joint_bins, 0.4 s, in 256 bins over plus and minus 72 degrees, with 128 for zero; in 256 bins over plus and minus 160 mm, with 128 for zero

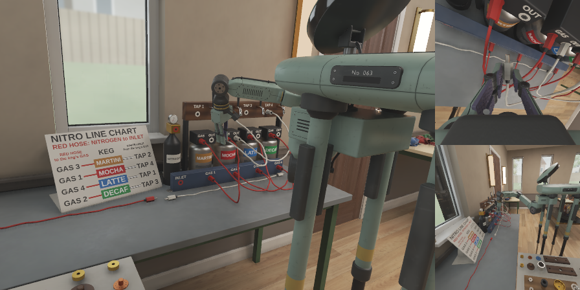R joints 52 114 -77 106 97 -100 34, 727 -15 987, 22 -25 -94, 32 -90 31, 19. Torso joints 600. Base. Camera -301 625 1271, 83 -50 -25, -50 -86 5

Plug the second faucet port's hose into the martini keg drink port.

108 130 107 107 121 121 150 0 128 128 128 128
